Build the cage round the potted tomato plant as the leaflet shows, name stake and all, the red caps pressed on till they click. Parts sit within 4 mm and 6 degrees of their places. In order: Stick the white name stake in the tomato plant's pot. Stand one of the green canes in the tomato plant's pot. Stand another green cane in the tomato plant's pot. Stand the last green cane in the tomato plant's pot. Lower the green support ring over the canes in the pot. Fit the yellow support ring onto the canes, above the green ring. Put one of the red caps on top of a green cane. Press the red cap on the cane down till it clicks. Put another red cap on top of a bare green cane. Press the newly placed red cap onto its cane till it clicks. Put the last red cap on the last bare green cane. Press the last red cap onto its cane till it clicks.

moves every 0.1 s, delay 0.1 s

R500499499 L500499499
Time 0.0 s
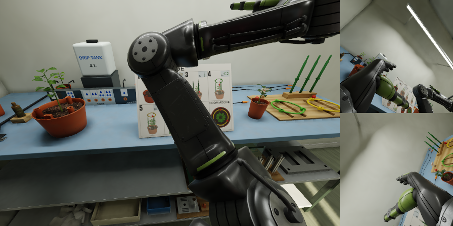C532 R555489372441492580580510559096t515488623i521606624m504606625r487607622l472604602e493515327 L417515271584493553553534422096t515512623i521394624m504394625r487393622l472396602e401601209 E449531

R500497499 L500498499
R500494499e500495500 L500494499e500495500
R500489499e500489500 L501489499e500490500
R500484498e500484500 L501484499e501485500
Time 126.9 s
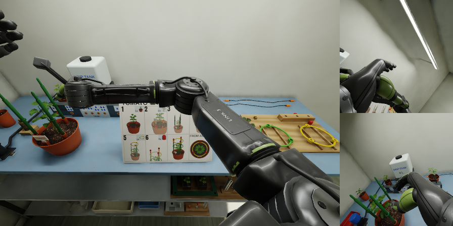C540 R404567360414550513510491599035t512522624i521572626m504573626r490540567l479539560e518553334 L439511300598493519520534408096t515512623i521394624m504394625r487393622l472396602e401597248 E470540

R551493520495513500500
R552494519495513499500
R552491518495513499500e533496506
R551494516495513499500e532494504
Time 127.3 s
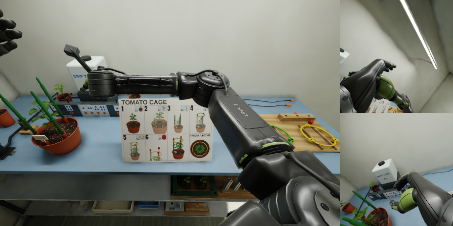C540 R425564370418551526529497596035t512522624i521572626m504573626r490540567l479539560e532550338 L439510300598493519520534408096t515512623i521394624m504394625r487393622l472396602e401597248 E470540

R551495515495513500500e530494502
R552498514495513499500e532499501
R552494513495512499500e531499500
R551496512495512499500e530497498
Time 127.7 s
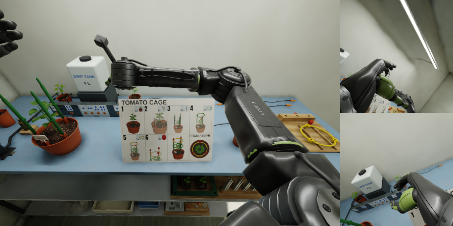C540 R448563377425554537546504588035t512522624i521572626m504573626r490540567l479539560e547549339 L439511300598493519520534408096t515512623i521394624m504394625r487393622l472396602e401597248 E470540

R552499511495513499500e530497497
R551499510495513500500
R551498509496513500500
R552503508495513499500
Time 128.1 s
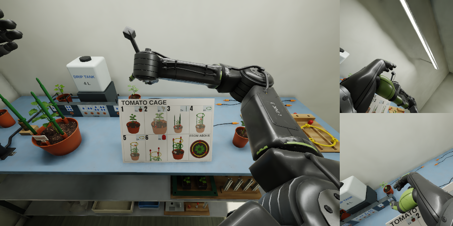C540 R470562383433557546562510578035t512522624i521572626m504573626r490540567l479539560e560548338 L439511300598493519520534408096t515512623i521394624m504394625r487393622l472396602e401597248 E470540

R552502507495513499500e529499492
R552502505495513499500
R552502504495513499500
R552504504495512499500
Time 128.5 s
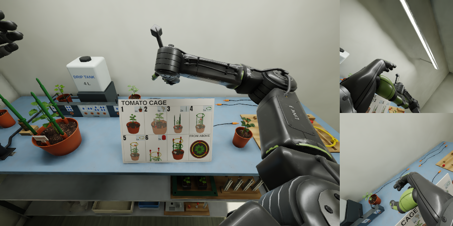C540 R493564387443562554576515563035t512522624i521572626m504573626r490540567l479539560e573549335 L439511300598493519520534408096t515512623i521394624m504394625r487393622l472396602e401597248 E470540

R552506503495512499500
R551506502496513500500e527502486
R552507500496513500500e527500484
R552508499495513499500
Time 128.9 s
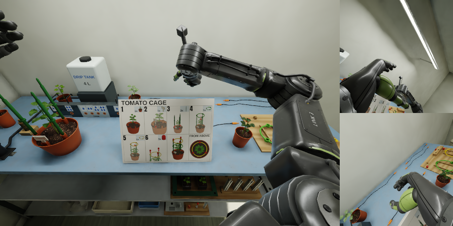C540 R516567389454566559586518547035t512522624i521572626m504573626r490540567l479539560e586550329 L439511300598493519520534408096t515512623i521394624m504394625r487393622l472396602e401597248 E470540

R551509499495513499500
R550510498495513499500
R548510497496512499500
R546511496496511500500
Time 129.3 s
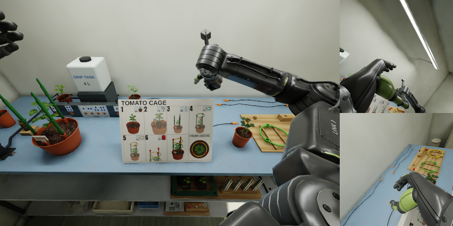C540 R539571389466571562594520528035t512522624i521572626m504573626r490540567l479539560e597552322 L439511301598493519520534408096t515512623i521394624m504394625r487393622l472396602e401597248 E470540

R545512496496511500500
R545512495496511499500
R545513494496511499500
R544514494496511499500
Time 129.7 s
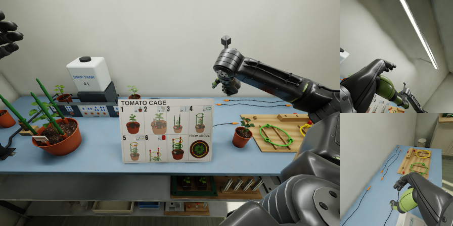C540 R559577388477575562597521511035t512522624i521572626m504573626r490540567l479539560e606553313 L439511301598493519520534408096t515512623i521394624m504394625r487393622l472396602e400597248 E470540

R545515493496511499500
R545517492496511500500
R545518492496511500500
R545518491496511499500
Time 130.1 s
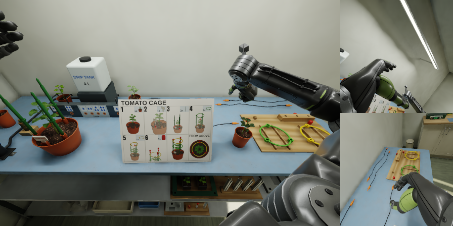C540 R579585385487579560598521494035t512522624i521572626m504573626r490540567l479539560e612554305 L439511301598493519520534408096t515512623i521394624m504394625r487393622l472396602e400597248 E470540

R545519490496511499500
R545520490496511500500
R545522489496511500500e508502486
R545522488496511499500e507502488
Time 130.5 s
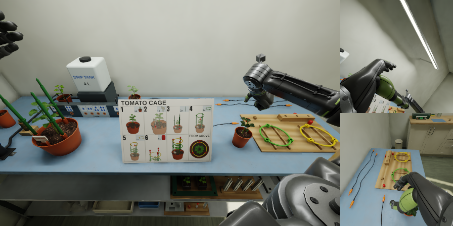C540 R600594382497582557595519477035t512522624i521572626m504573626r490540567l479539560e617554297 L439511301598493519520534408096t515512623i521394624m504394625r487393622l472396602e400597248 E470540

R544523488496511499500e506501490
R544523488496511500500e504500492
R543525487496511500500
R542525487496511499500
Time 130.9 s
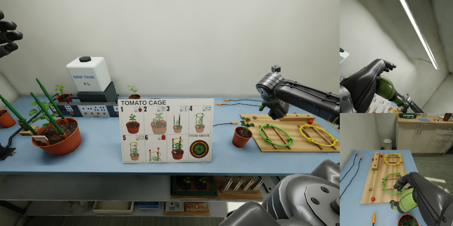C540 R619604377506586551590517460035t512522624i521572626m504573626r490540567l479539560e619554292 L439511301598493519520534408096t515512623i521394624m504394625r487393622l472396602e400597248 E470540

R540525487496510499500
R539526486496509500500
R539526486497510500500
R539527486497510499500
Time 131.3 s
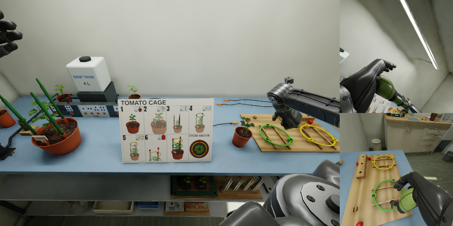C540 R638616372514589544583513446035t512522624i521572626m504573626r490540567l479539560e619554291 L438511301598493519520534408096t515512623i521394624m504394625r487393622l472396602e400597248 E470540

R537526486497509499500
R534524486497508500500
R526519489497506500500
R516512493498504499500
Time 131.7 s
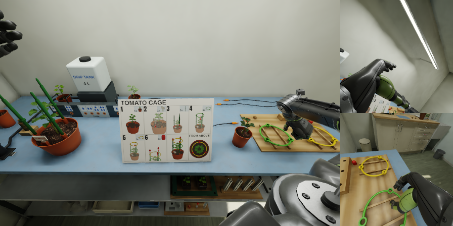C540 R654628366520590538575510435035t512522624i521572626m504573626r490540567l479539560e618554294 L438511301598493519520534408096t515512623i521394624m504394625r487393622l472396602e400597248 E470540

R508505495
R502500497500501500500
hold
R499498499
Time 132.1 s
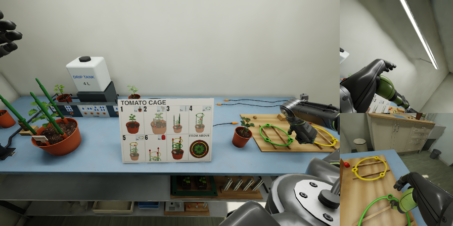C540 R659632364522591535573509432035t512522624i521572626m504573626r490540567l479539560e617555297 L438511301598493519520534408096t515512623i521394624m504394625r487393622l472396602e400597248 E470540

hold
hold
R498498499
R497498499
hold
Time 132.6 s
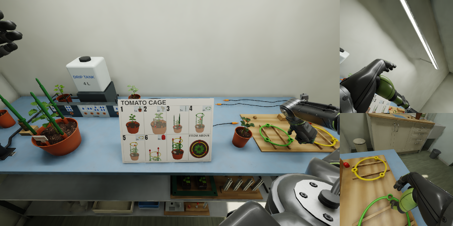C540 R659632364522591535573509432035t512522624i521572626m504573626r490540567l479539560e617555297 L438511301598493519520534408096t515512623i521394624m504394625r487393622l472396602e400597248 E470540

hold
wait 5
R501503499t503501500i502499499m502498499
R502508500t503503500i503498499r500500499l500500499
R503513502t503509499i502495499m501495499r500500497l500500498
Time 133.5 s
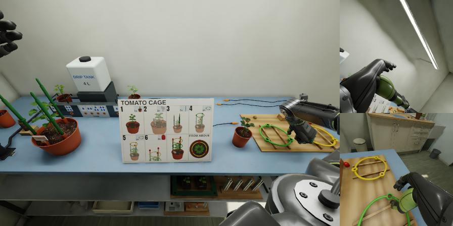C540 R659633365522591535573509432035t513522624i521572626m505572626r490540567l479539560e617555297 L438511301598493519520534408096t515512623i521394624m504394625r487393622l472396602e400597248 E470540

R503516503t501503500i501499500m500499500r500500499l500500499
R503515503t500498500r500500501l500500501
R503512503
R502508502
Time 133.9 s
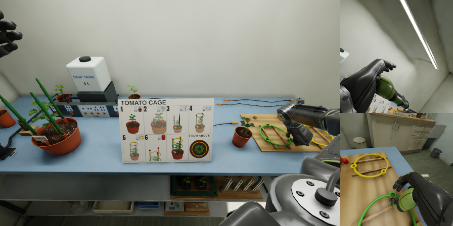C540 R660639366522591535573509432028t515526624i523569625m506569625r490540565l478539559e614557302 L438511301598493519520534408096t515512623i521394624m504394625r487393622l472396602e400597248 E470540

R501503501
R500500499
hold
hold
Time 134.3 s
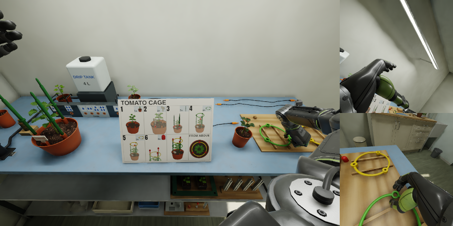C540 R661642367522591535573509432031t515523624i523570625m506570625r490540566l478539560e612559305 L438511301598493519520534408096t515512623i521394624m504394625r487393622l472396602e400597248 E470540

hold
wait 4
Rt501510501i498492501m498491501
hold
Rt501509500i498492500m499491500
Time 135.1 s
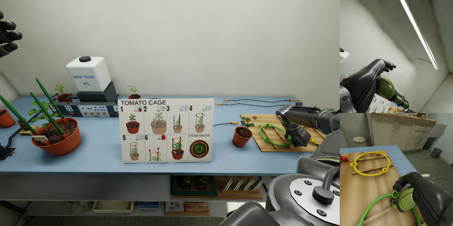C540 R661642367522591535573509432023t516528625i522566626m505566626r490540566l478539560e612559305 L438511301598493519520534408096t515512623i521394624m504394625r487393622l472396602e400597248 E470540

Rt500506499i499495499m500494499
Rt500508498i499495499m500491497
Rt501512497i499493499m500489496
Rt501515495i499492498m500488495
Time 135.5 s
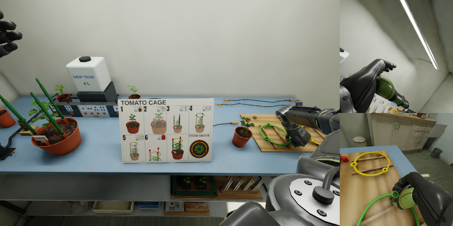C540 R661642367522591535573509432016t516530625i521561626m504561626r490540566l478539560e612559305 L438511301598493519520534408096t515512623i521394624m504394625r487393622l472396602e400597248 E470540

Rt501519494i500491497m501488494
Rt500521493i500490497m502489494
Rt499524492i500490496
hold
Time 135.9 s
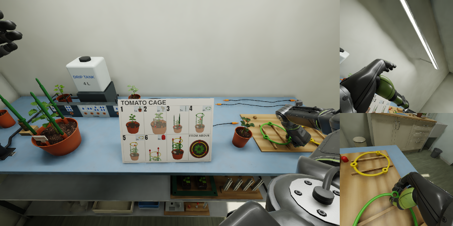C540 R661642367522591535573509432014t517530625i521560626m504559625r490540566l478539560e612559305 L438511301598493519520534408096t515512623i521394624m504394625r487393622l472396602e400597248 E470540

hold
R500494498
R500490498
R500486498
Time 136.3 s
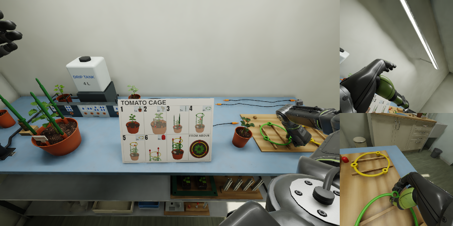C540 R661641367522591535573509432014t516530625i521560625m505560625r490540566l478539560e612558304 L438511301598493519520534408096t515512623i521394624m504394625r487393622l472396602e400597248 E470540

R499483499
R499484499
R499488499
hold
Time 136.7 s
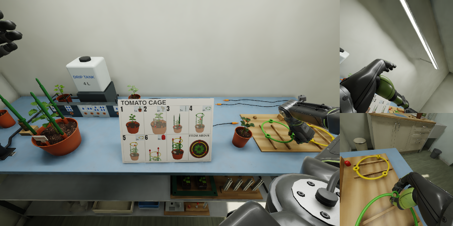C540 R661635367522591535573509432014t516530625i521560625m505560625r490540566l478539560e614557301 L438511301598493519520534408096t515512623i521394624m504394625r487393622l472396602e400597248 E470540

hold
hold
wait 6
R497492502501499500500
R494484505501498499500
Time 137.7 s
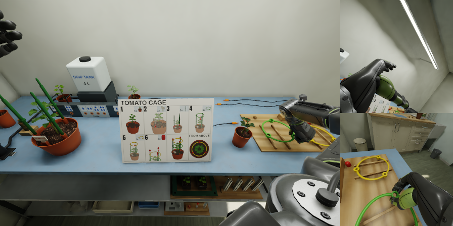C540 R661634367522591535573509432014t516530625i521560625m505560625r490540566l478539560e614556301 L438511301598493519520534408096t515512623i521394624m504394625r487393622l472396602e400597248 E470540

R489473510500496499500
R484465516500495500500
R481458519500494500500
R479455520500493500500
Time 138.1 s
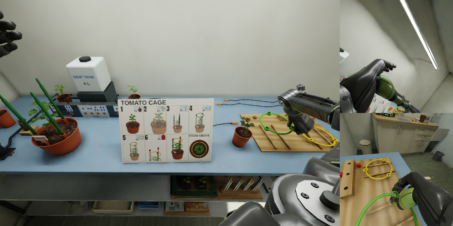C540 R656622373520591537577508437014t516530625i521560625m505560625r490540566l478539560e615555299 L438511301598493519520534408096t515512623i521394624m504394625r487393622l472396602e400597248 E470540

R479455520500492500500
R478456521500492500500
R477457521500492499500
R475458521500492499500
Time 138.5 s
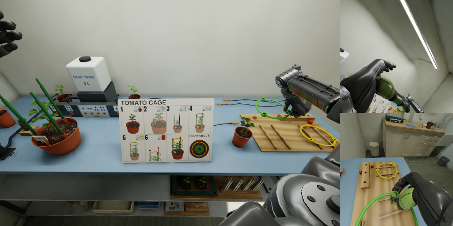C540 R646604382516591538583508445014t516530625i521560625m505560625r490540566l478539560e614555301 L438511301598493519520534408096t515512623i521394624m504394625r487393622l472396602e400597248 E470540

R475459520500491499500
R474460520500491500500
R473461520500491500500e485494519
R471462520500490499500e485491519 Le500499499
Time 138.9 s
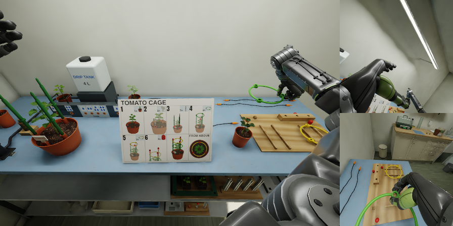C540 R635587392511591539590507457014t516530625i521560625m505560625r490540566l478539560e610554307 L439511301598493519520534408096t515512623i521394624m504394625r487393622l472396602e400597248 E470540

R469463520500489499500e484490518
R468464518500488500500
R465467518500488500500
R463470517500487499500
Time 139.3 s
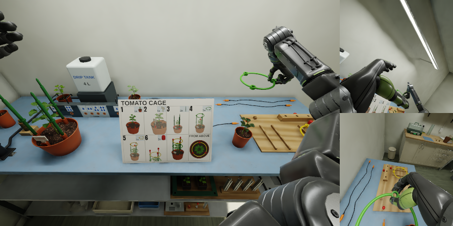C540 R622572400505592540596507472014t516530625i521560625m505560625r490540566l478539560e604551315 L439511300598493519520534408096t515512623i521394624m504394625r487393622l472396602e400597247 E470540

R462473516499487499500
R461476514499486500500
R458480512500485500500
R457485510500485500500
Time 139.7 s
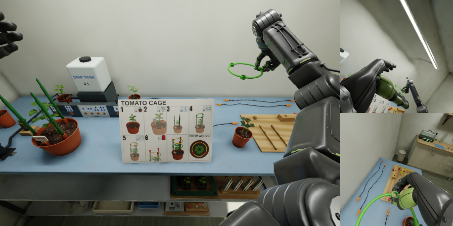C540 R605562408498592539600506492014t516530625i521560625m505560625r490540566l478539560e596547321 L439511300598493519520534408096t515512623i521394624m504394625r487393622l472396602e400597247 E470540

R455489508500485500500e488493508
R455492506500485500500e490494506
R455495503500485499500
R454498501499485499500
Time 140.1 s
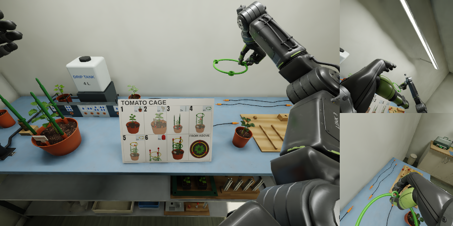C540 R585557412490592537599505515014t516530625i521560625m505560625r490540566l478539560e591544325 L439511300598493519520534408096t515512623i521394624m504394625r487393622l472396602e400597247 E470540

R453502498499485500500
R453504496499485500500
R454505494499485500500
R453506493499485500500e492500505
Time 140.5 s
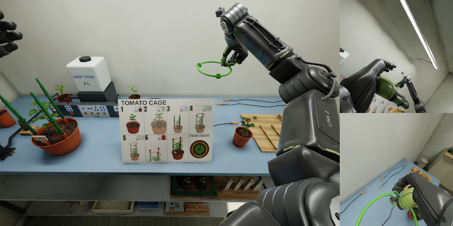C540 R565559411483593532593505536014t516530625i521560625m505560625r490540566l478539560e588544327 L439511300598493519520534408096t515512623i521394624m504394625r487393622l472396602e400597247 E470540

R451507491500485500500e492500505
R450507489500485500500e489501507
R449507487499486500500e486501508
R450506487499486500500e487501507
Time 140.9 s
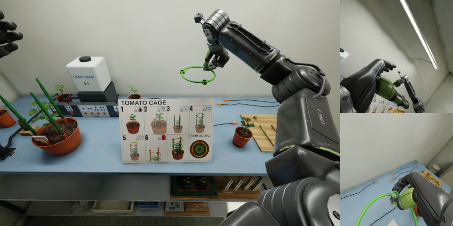C540 R543563407477593527583504556014t516530625i521560625m505560625r490540566l478539560e585545329 L439511300598493519520534408096t515512623i521394624m504394625r487393622l472396602e400597247 E470540

R451505486499486500500e486500507
R452504486499487500500
R453503485499488500500
R452501484499488500500
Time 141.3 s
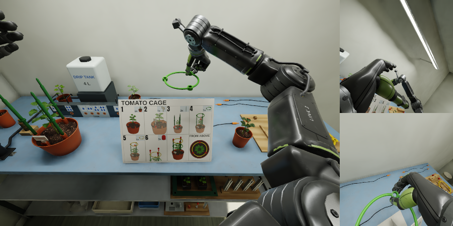C540 R522566402473594521570505571014t516530625i521560625m505560625r490540566l478539560e578545332 L439511300598493519520534408096t515512623i521394624m504394625r487393622l472396602e400597247 E470540

R451499483500488500500
R451498483500488500500
R451496482499488500500e473494507
R451494482499488500500e471491506
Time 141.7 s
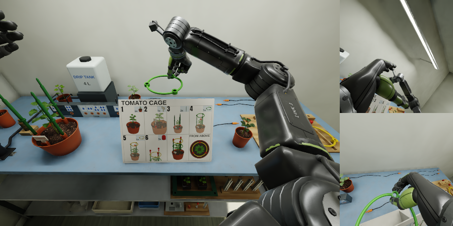C540 R501566395470594515556505582014t516530625i521560625m505560625r490540566l478539560e569545336 L439511300598493519520534408096t515512623i521394624m504394625r487393622l472396602e401597247 E470540

R452492482500489500500
R453491482500489500500
R453488483499489500500
R453486483499490500500
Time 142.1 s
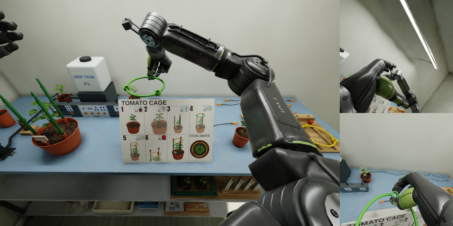C540 R480563387468594509542506591014t516530625i521560625m505560625r490540566l478539560e556542338 L439511300598493519520534408096t515512623i521394624m504394625r487393622l472396602e401597247 E470540

R453484482500490500500
R453482482500490500500e461487496
R454480483500491500500e460485493
R456480484500491501500e461485491
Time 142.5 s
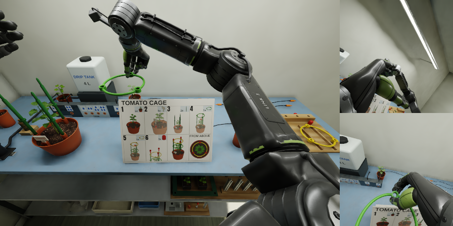C540 R460556380468595503528507596014t516530625i521560625m505560625r490540566l478539560e540538337 L439511300598493519520534408096t515512623i521394624m504394625r487393622l472396602e401597247 E470540

R463482486500492501500
R472485489500494500500
R484490493
R493495496500499501500
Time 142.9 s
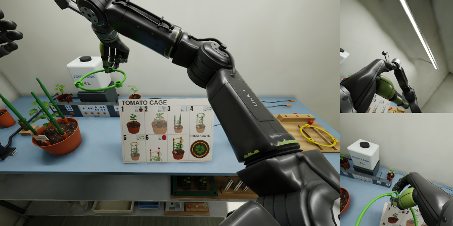C540 R445549375468595499518507598014t516530625i521560625m505560625r490540566l478539560e526532333 L439511300598493519520534408096t515512623i521394624m504394625r487393622l472396602e401597248 E470540

hold
hold
R502499499500500500500
hold
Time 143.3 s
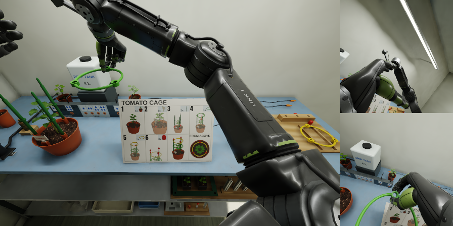C540 R444549375467594499517507598014t516530625i521560625m505560625r490540566l478539560e524531332 L439511300598493519520534408096t515512623i521394624m504394625r487393622l472396602e401597248 E470540

R501499499
hold
R502499499
R503500499
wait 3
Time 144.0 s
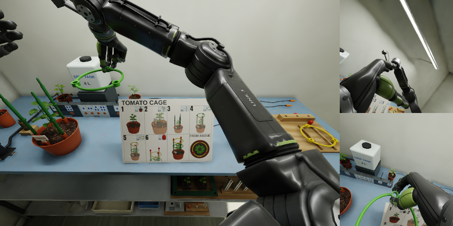C540 R444549375467595499517507598014t516530625i521560625m505560625r490540566l478539560e525532333 L439511300598493519520534408096t515512623i521394624m504394625r487393622l472396602e401597248 E470540

B502503500
B506510500
B511520500
B517531500
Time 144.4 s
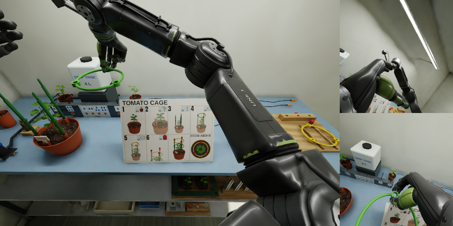C540 R444549375467594499517507598014t516530625i521560625m505560625r490540566l478539560e524532333 L439511300598493519520534408096t515512623i521394624m504394625r487393622l472396602e400597248 E470540

B523541501
B527548501
B529552501
B531555500
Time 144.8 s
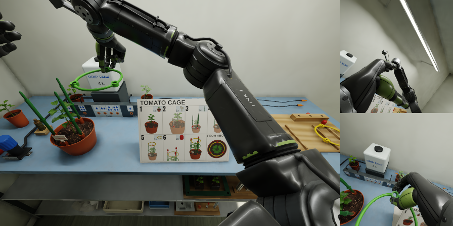C540 R443549375467595499517507598014t516530625i521560625m505560625r490540566l478539560e527532332 L438511301598492519521534408096t515512623i521394624m504394625r487393622l472396602e404597247 E470540

B531556500
B531555500
B529551501
B526546501
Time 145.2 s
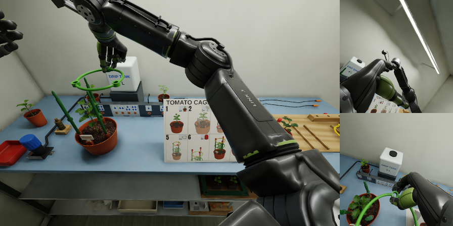C540 R444549375467595499517507598014t516530625i521560625m505560625r490540566l478539560e528532333 L439511300598493519520534408096t515512623i521394624m504394625r487393622l472396602e404597248 E470540

B521539500
R505498500 B517530500
B511520500
B505509500
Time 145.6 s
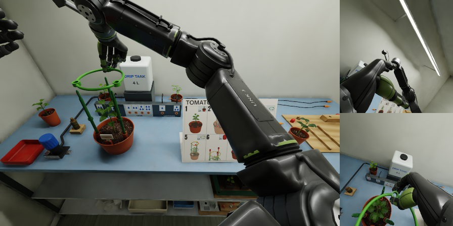C540 R445549375468595499517507598014t516530625i521560625m505560625r490540566l478539560e528532333 L440511300598492519520534408096t515512623i521394624m504394625r487393622l472396602e404597248 E470540

hold
hold
hold
hold
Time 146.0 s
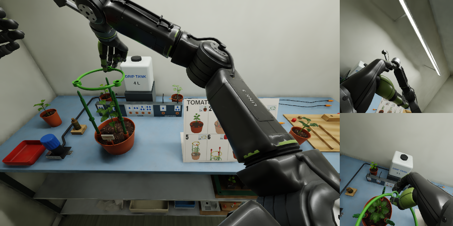C540 R445549375467594499517507598014t516530625i521560625m505560625r490540566l478539560e525532333 L440511300598493519520534408096t515512623i521394624m504394625r487393622l472396602e400597248 E470540

hold
hold
hold
hold
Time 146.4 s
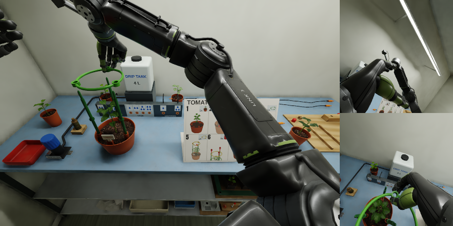C540 R444549375467595499517507598014t516530625i521560625m505560625r490540566l478539560e525532333 L439511300598492519520534408096t515512623i521394624m504394625r487393622l472396602e401597248 E470540

hold
R499501503
R494505508
R488510514
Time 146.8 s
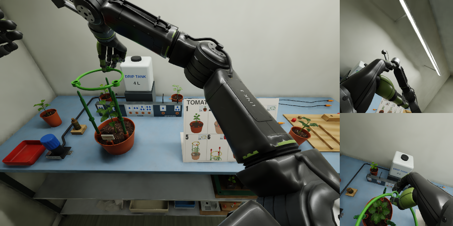C540 R443550376467594499517507598014t516530625i521560625m505560625r490540566l478539560e524532333 L439511300598493519520534408096t515512623i521394624m504394625r487393622l472396602e401597248 E470540

R485512518
R486510515
R491507511
R496503505
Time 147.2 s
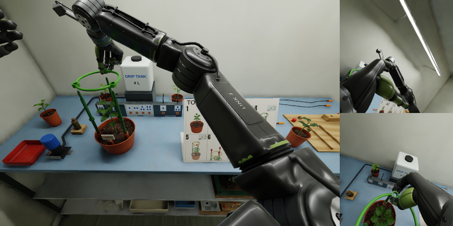C540 R437555383468595498517507598014t516530625i521560625m505560625r490540566l478539560e517534330 L439511300598493519520534408096t515512623i521394624m504394625r487393622l472396602e401597247 E470540

hold
hold
hold
hold
